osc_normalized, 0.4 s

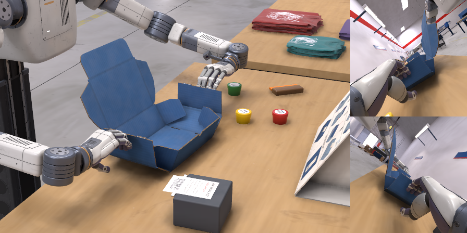R 476 -309 879, 9 66 -74, 10 73 67, 50, tips 15 14 124, 21 79 126, 4 79 125, -12 80 121, -28 82 109. L 546 176 881, -10 -66 -74, 10 74 -67, 50, tips 15 -15 124, 21 -79 125, 4 -79 125, -13 -80 121, -27 -82 109. Base. Camera 1137 -1439 1571, -36 84 -41, 92 39 0

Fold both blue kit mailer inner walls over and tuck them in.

[-0.015, 0.003, 0.007, 0.000, 0.000, 0.000, -0.05, 0.000, 0.000, 0.000, 0.000, 0.000, 0.000, 0.000, 0.000, 0.000, 0.000, 0.000, 0.000, 0.000, 0.000, 0.000, -0.021, 0.006, 0.012, 0.000, 0.000, 0.000, -0.03, 0.000, 0.000, 0.000, 0.000, 0.000, 0.000, 0.000, 0.000, 0.000, 0.000, 0.000, 0.000, 0.000, 0.000, 0.000, 0.000, 0.000, 0.000]
